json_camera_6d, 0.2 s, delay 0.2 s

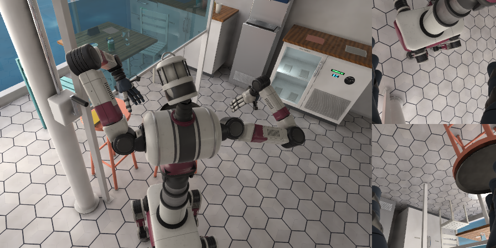R 352 -108 1483, -18 45 87, -96 10 -25, 126, tips 0 -75 145, 23 74 147, 0 74 147, -23 74 147. L -271 -100 1289, 41 87 28, -15 37 -92, 126, tips 0 76 145, 23 -74 147, 0 -74 147, -23 -74 147. Camera 2005, 10 -72 -68
{"right": {"position": [0.352, -0.108, 1.483], "rotation": [0.202, 0.886, -0.418, -0.963, 0.101, -0.251], "gripper": 0.126, "thumb": [0.000, -0.075, 0.145], "index": [0.023, 0.074, 0.147], "middle": [0.000, 0.074, 0.147], "ring": [-0.023, 0.074, 0.147]}, "left": {"position": [-0.271, -0.100, 1.289], "rotation": [0.901, -0.332, -0.278, -0.149, 0.366, -0.919], "gripper": 0.126, "thumb": [0.000, 0.076, 0.145], "index": [0.023, -0.074, 0.147], "middle": [0.000, -0.074, 0.147], "ring": [-0.023, -0.074, 0.147]}}

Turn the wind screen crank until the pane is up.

{"right": {"position": [0.352, -0.108, 1.483], "rotation": [0.202, 0.885, -0.418, -0.963, 0.101, -0.252], "gripper": 0.126, "thumb": [0.000, -0.075, 0.145], "index": [0.023, 0.074, 0.147], "middle": [0.000, 0.074, 0.147], "ring": [-0.023, 0.074, 0.147]}, "left": {"position": [-0.327, -0.099, 1.266], "rotation": [0.963, -0.070, -0.259, -0.240, 0.209, -0.948], "gripper": 0.126, "thumb": [0.000, 0.076, 0.145], "index": [0.023, -0.074, 0.147], "middle": [0.000, -0.074, 0.147], "ring": [-0.023, -0.074, 0.147]}}
